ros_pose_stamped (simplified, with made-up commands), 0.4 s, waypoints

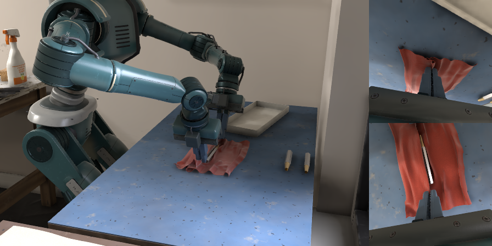R 396 -292 30, 9 41 -91, 98 -21 0, 4. L 432 -115 29, -9 -43 -90, 98 -19 -1, 2. Base. Camera 502 -1342 475, -13 94 -32, 99 15 1
right_pose: {position: {x: 0.3964, y: -0.2923, z: 0.0299}, orientation: {x: -0.759, y: -0.615, z: -0.167, w: 0.136}}
right_gripper: {position: 0.0036}
left_pose: {position: {x: 0.4316, y: -0.1154, z: 0.0288}, orientation: {x: 0.750, y: 0.621, z: -0.177, w: 0.142}}
left_gripper: {position: 0.0017}
base: {forward: 0.0000, left: 0.0000, turn_left: 0.000}

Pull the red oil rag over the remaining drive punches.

right_pose: {position: {x: 0.3983, y: -0.2928, z: 0.0285}, orientation: {x: -0.760, y: -0.611, z: -0.170, w: 0.139}}
right_gripper: {position: 0.0000}
left_pose: {position: {x: 0.4336, y: -0.1160, z: 0.0277}, orientation: {x: 0.752, y: 0.621, z: -0.176, w: 0.138}}
left_gripper: {position: 0.0000}
base: {forward: -0.0002, left: 0.0000, turn_left: 0.000}
